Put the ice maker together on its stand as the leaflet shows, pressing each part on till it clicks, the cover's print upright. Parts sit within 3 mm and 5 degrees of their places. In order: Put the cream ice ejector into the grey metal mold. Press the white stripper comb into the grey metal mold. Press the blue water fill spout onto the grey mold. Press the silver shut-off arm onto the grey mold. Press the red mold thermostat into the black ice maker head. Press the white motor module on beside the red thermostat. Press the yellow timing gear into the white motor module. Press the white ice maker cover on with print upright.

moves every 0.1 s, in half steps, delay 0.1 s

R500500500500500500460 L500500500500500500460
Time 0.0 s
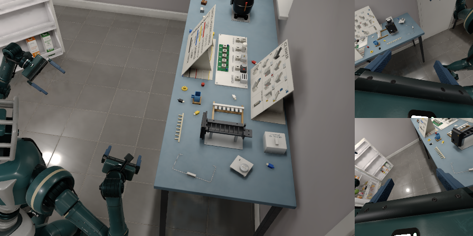C550 R467771430506541591595524483110e464820356 L384762512580550467445540426110e302799535

R487494510506490500460 L504494487489504497460
R466484525516474499460 L510484465473508493460
R447470535527460496460 L516474448456512490460
R433456538537452497460 L517466438443516491460
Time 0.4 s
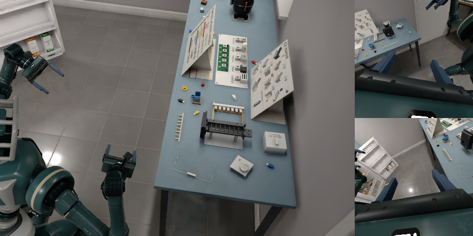C550 R461768435491532594597524501081e464821358 L385759505580540455443529423081e304802535

R426444533545448500460 L513458439435516491463
R428434526551448506460 L509452446431516492500
R435424514556452512463 L506448458428516495500
R448416504561458519500 L504448470426514499500
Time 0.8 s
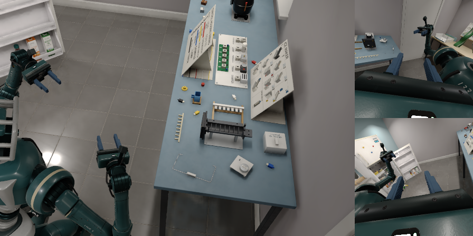C550 R447755441457497590588519543045e465826365 L387749494575508434434493425045e311810533

R466412497562464526500 L504448484428514504500
R484408493561468533500 L504450496426512505500
R510414493556476540500 L507452507428512507500
R531422497551486546500 L508458517428512509500
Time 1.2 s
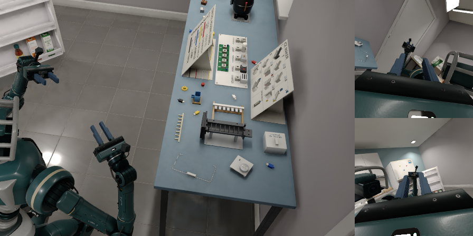C550 R443736440445451568573513568026e466834379 L388738492569475432430455445044e314817530

R548438509541498547500 L513464530428510512500
R559454523534506545500 L515470538428510512500
R565472537524516541500 L518480547429508514500
R566486547515524535500 L524490552429508516500
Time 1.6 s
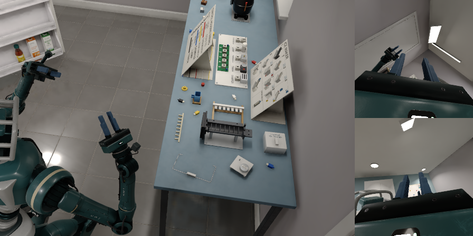C550 R455726444467422553570518569026e464839390 L392732500568450447433428482044e313822528

R562498551507528530500 L525500557432504517500
R558508553501530527500 L529510561435502517500
R551514554497530523500 L531520562440500517500
R543518553496528518500 L531526562445496518500
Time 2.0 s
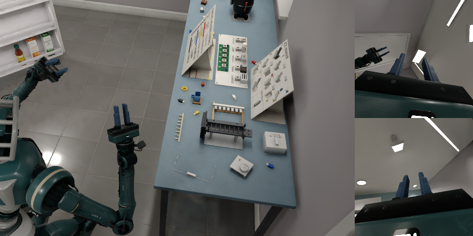C550 R467727455494417555578531554026e466836385 L398734512574439471443421520044e305821529

R539522551493526518500 L529536561449492517500
R536526551490526518500 L528542562450490515500
R532530553486526517500 L526550564452488514500
R531534554484524515500 L524558567450488515500
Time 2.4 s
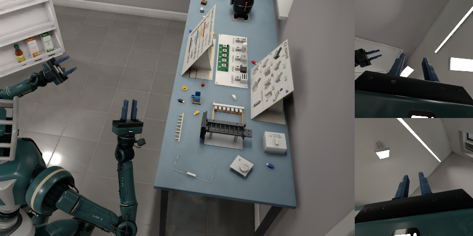C550 R474732466515421560583543536026e471823376 L404742525582443498450426546044e294811531

R525540557480522517500 L521570567446486517500e463446505
R522548562476520518500 L518580567443486517500e475456503
R515556567472518517500 L514592565440484517500
R507566572466514517500 L511602562439484518500
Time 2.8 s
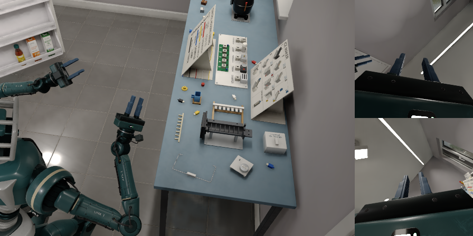C550 R479742479533435568580557516026e476813377 L408759539587458527452444568044e289803532

R497576576460508517500 L505610554439482518500
R485582576456504515500 L498614547439482518500e497496500
R475590575452502511500 L494620540442480518500
R464596572449498508500 L487620532445478518500
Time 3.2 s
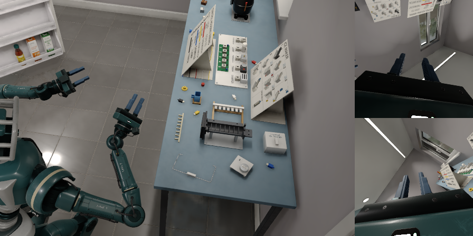C550 R476759495542462582574567493026e478811386 L408783549585487551448470580044e288803532

R454598565448496504500 L480620522448478518500e501508499
R449600556446494500500 L473618515449476519500
R442600546445490498500 L469614511455476519500
R439602538445488495500 L466606503459476518500
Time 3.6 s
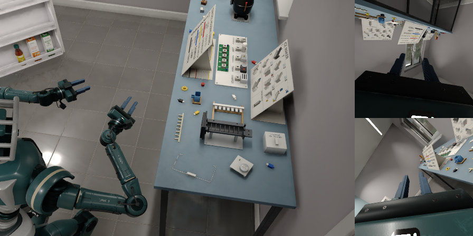C550 R466780507539496592574561471026e479809396 L403808553575520563437491577044e288806531

R433602529443484491500 L465594498463478517500e501508499
R431604518442482487500 L465580496470480515500
R428602507439480484500 L475552497480486511500
R426602497439478481500 L489526497
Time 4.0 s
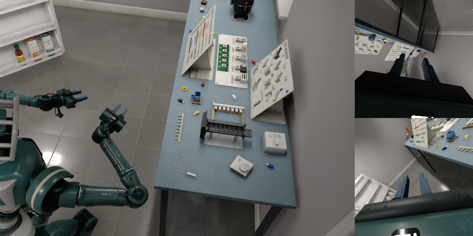C550 R451802511529532590583539460026e479807405 L396824552563541566427499569044e288808531

R432596485441474480500
R439588476442474478500
R448574470449476480500 L501498501500498500500
R456562470456478481500
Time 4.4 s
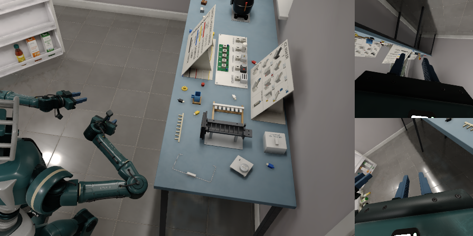C550 R438820507521562575594510466026e478804414 L396825552562542567427500568044e288808531

R472542477470482487500 L500498500500500500500
R487518490486492494500
hold
R500500500500500500500
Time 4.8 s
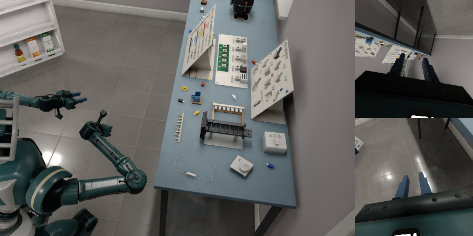C550 R434826504519571568596500473026e477803417 L396825552562542567427500568044e288808531

hold
R500496500 L500498500
R500488500e500484500 L500488500e500488500
R500476500e500470500 L500476500e500474500
R500464500e500460500 L500462500e500462500
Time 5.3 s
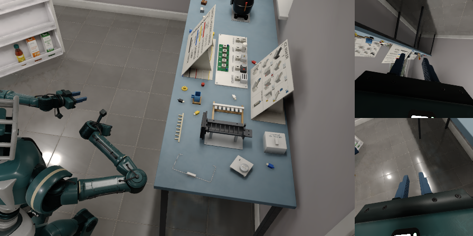C550 R434824504519571568596500473026e477802417 L396823552562542567427500568044e288807531

R500454500e500456500 L500456500e500458500
R500444500e500450503 L500446500e501452501
R500450500e500454503 L500450500e501454501
R500460500e500462500 L500458500e500460500
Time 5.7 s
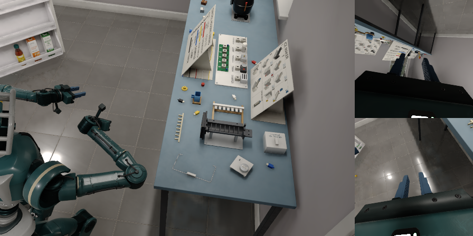C550 R434812504519571568596500473026e478790417 L396812552562542567427500568044e289796531

R500462500e500462500 L500462500e500460500
R500460500e500460500 L500462500e500462500
R500462500e500462500 L500462500e500462500
R500464500e500464500 L500464500e500462500
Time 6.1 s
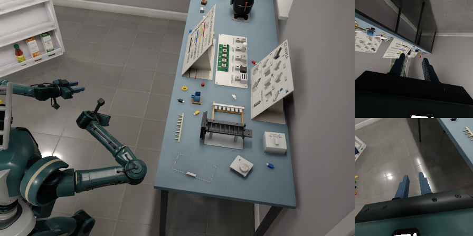C550 R434805504519571568596500473026e478784417 L396805552562542567427500568044e289790531

R500464500e500464500 L500464500e500462500
R500464500e500464500 L500464500e500464500
R500464500e500462500 L500464500e500464500
R500464500e500464500 L500464500e500464500
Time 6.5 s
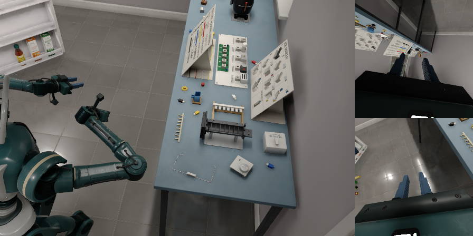C550 R434798504519571568596500473026e477777417 L396797552562542567427500568044e289782531

R500464500e500464500 L500462500e500464500
R500464500e500464500 L500464500e500464500
R500466500e500464500 L500466500e500466500
R500466500e500466500 L500468500e500466500
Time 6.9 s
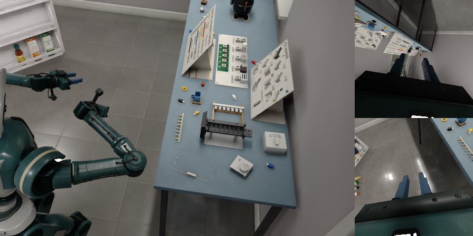C550 R434789504519571568596500473026e478767417 L396788552562542567427500568044e289773531

R500466500e500466500 L500466500e500466500
R500466500e500466500 L500466500e500466500
R500468500e500468500 L500468500e499468499
R500474500e499470499 L500476500e499468499
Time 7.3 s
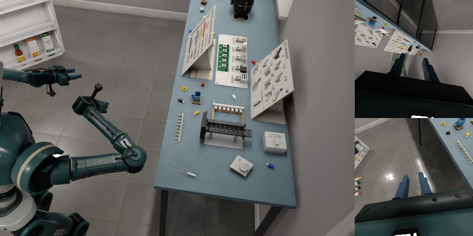C550 R434782504519571568596500473026e477760417 L396781552562542567427500568044e288766531

R500486500e499480499 L500486500e499478499
hold
hold
hold
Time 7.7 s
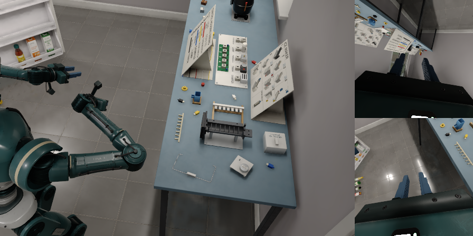C550 R434781504519571568596500473026e477757417 L396780552562542567427500568044e288763531

hold
hold
B502500499
R500500500 B508501495
B517502489
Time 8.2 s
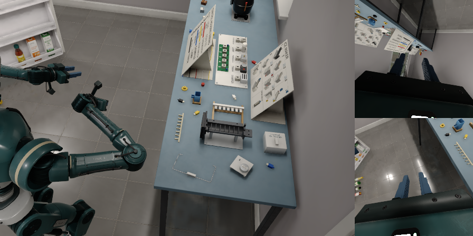C550 R435780504519571568596500473026e478758417 L397779553562542566427500568044e289763532

B526503483
B534504478
B541505473
B548506468
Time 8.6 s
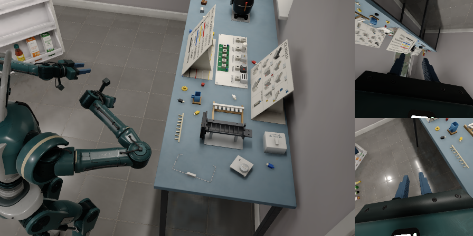C550 R446780511523571567594500467026e484758421 L411779562566542562431500573044e303763548

B554506464
B559506460
B564506457
B568507455
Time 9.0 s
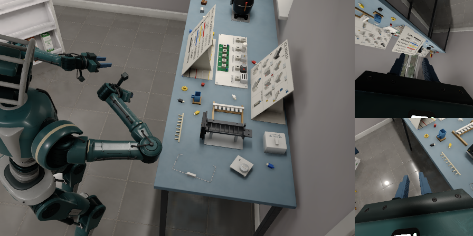C550 R464780520530571564591500458026e492758426 L435780574572542556439500579044e321763567

B571507454
B572507452
B573507451
B573507451
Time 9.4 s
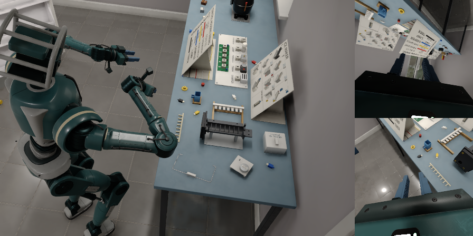C550 R496780530539571559583500444026e510758433 L475780588579542544452500588044e366763601

B572507453
B569507455
B566507456
B562506459
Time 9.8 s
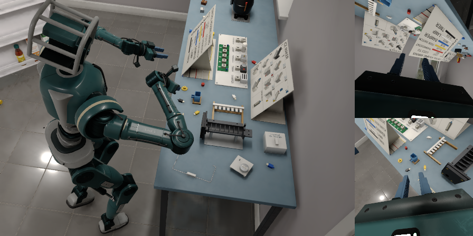C550 R524781535547571553575500434026e525758437 L511780595585542533464500593044e405763623

B557506462
B551505466
B544505471
B537504476
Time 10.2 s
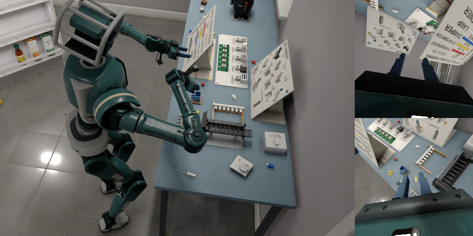C550 R546781536552571548568500426026e537758439 L539780597587542524474500596044e436763636

B529504481
B521503486
B512502491
hold
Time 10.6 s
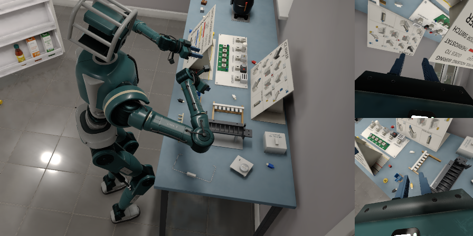C550 R555781536554571546564500424026e542758439 L551780598588542520478500598044e450763640

hold
hold
hold
hold
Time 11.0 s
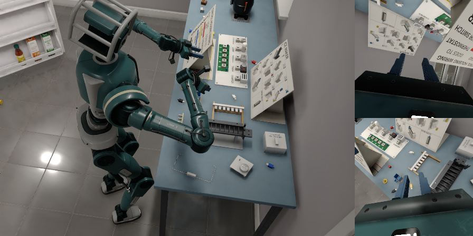C550 R555780536554571545564500423026e541758439 L551780597589542520478500598044e450763640

hold
hold
R487520493499490501500
R473542487494480503500
R461560477491472506500
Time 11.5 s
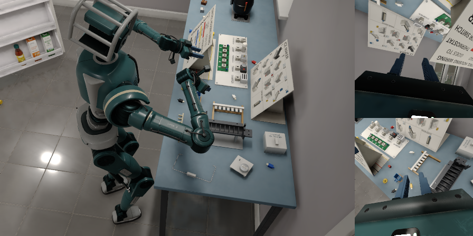C550 R553783535552571547568500426026e540759436 L551780598588542520478500598044e450763640

R452568474491468506500
R446574471489464506500
R445576470489462506500
R445576470490462507500
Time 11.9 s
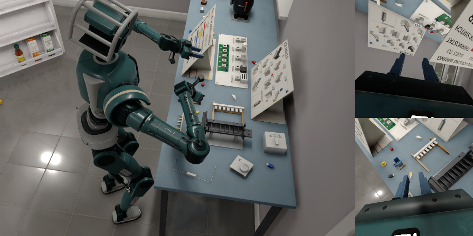C550 R545795530539576552581498442026e536762428 L551780597589542520478500598044e450763640

R446578469490464507500
R451576473489464506500
R458572477490468504500
R470566481493472504500
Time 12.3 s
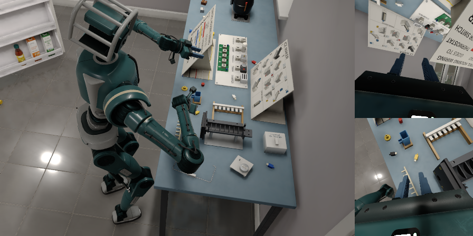C550 R532813524520582554595498469026e529765419 L551780597589542520478500598044e450763640

R477560486493476504500
R486550491493480504500
R492538497496484504500
R499520499
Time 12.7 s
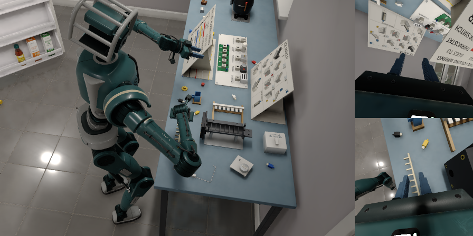C550 R528825521509585553599500485026e528767418 L551780597588542520478500598044e450763640

hold
hold
R500500500
R499504501
R497520508500498500500
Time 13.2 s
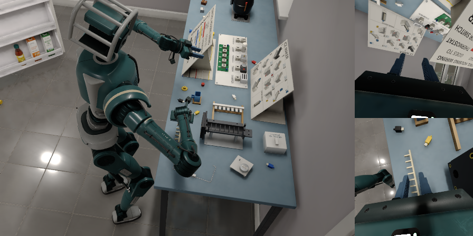C550 R528827521507585553599500487026e528767418 L551780597588542520478500598044e450763640

R497540514
R498550516
R498550513
R499544507
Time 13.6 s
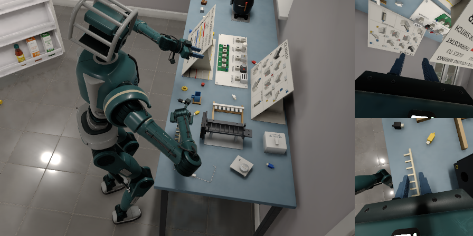C550 R527835524506585553599500487026e529772422 L551780597588542520478500598044e450763640

R500538503
R500530500
R500522500
R500512500
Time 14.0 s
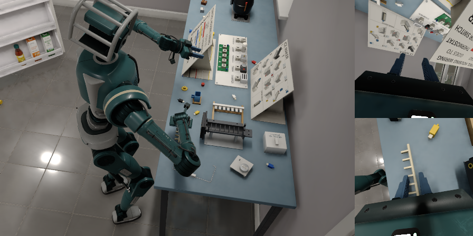C550 R527842524506585553599500487026e528775423 L551780597588542520478500598044e450763640

hold
hold
hold
R500500500499500499474
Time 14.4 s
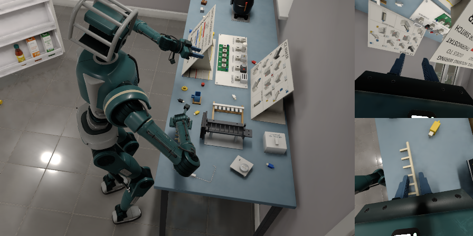C550 R527843524506585553599500487026e528775423 L551780597588542520478500598044e450763640

hold
R500500500500500500500
R500500500
hold
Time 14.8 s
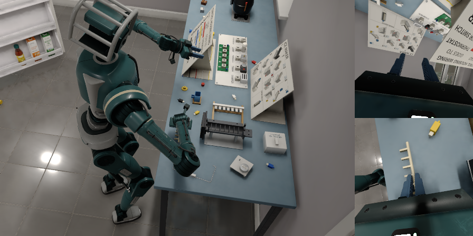C550 R527843524507585552599500487006e528775423 L551780597588542520478500598044e450763640

hold
R500484500
R500458500
R504430499500502500500
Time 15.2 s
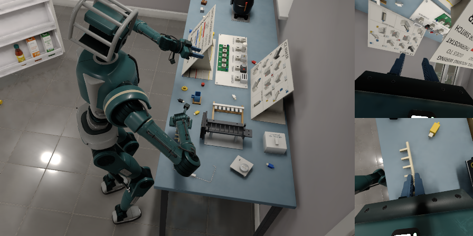C550 R527840524507585552599500487006e529774423 L551780597588542520478500598044e450763640

R509410497
R518400493497504500500
R530396487496508501500
R541400485493522501500
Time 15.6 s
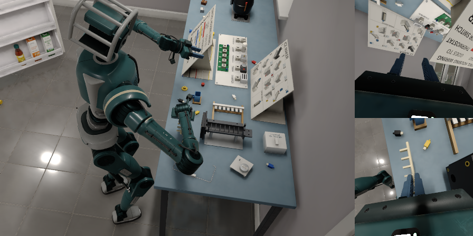C550 R531820523508586551599500484006e530764420 L551780597589542520478500598044e450763640

R552408479490540501500
R560416475489554503500
R567422474489560503500
R575426471489566500500
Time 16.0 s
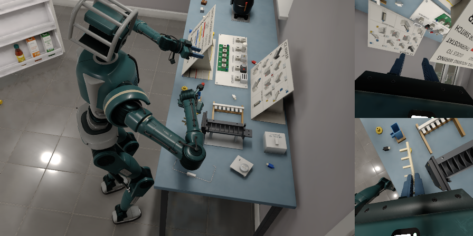C550 R543801518522589539587499451006e533756421 L551780597589542520478500598044e450763640

R585428467492570497500
R594434464496572496500
R601442463500574494500
R605456464501574493500e515476527
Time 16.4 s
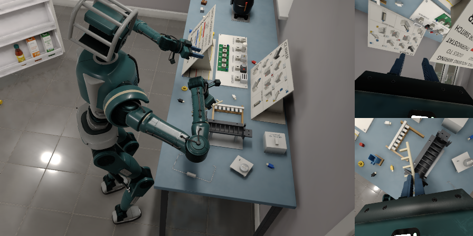C550 R562788510539590519552496414006e536751426 L551780597588542520478500598044e450763640

R608470464504574490500
R603498468506572489500
R596532475507568487500
R572564488506550489500
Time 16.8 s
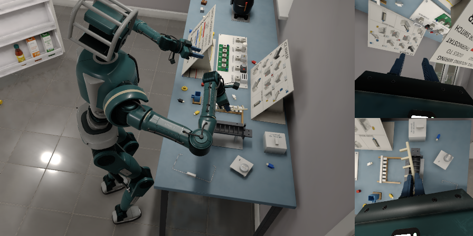C550 R583787504549587499502498400006e540750432 L551780597588542520478500598044e450763640

R540584500504528493500
R511590509501510496500
R497582511500502497500
R491570511501500499500
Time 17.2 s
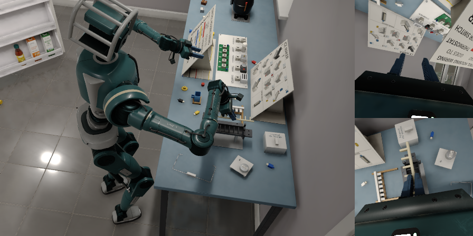C550 R588803504552585493488499401006e540757436 L551780597588542520478500598044e450763640

R493556510501502499500
R496540504
hold
hold
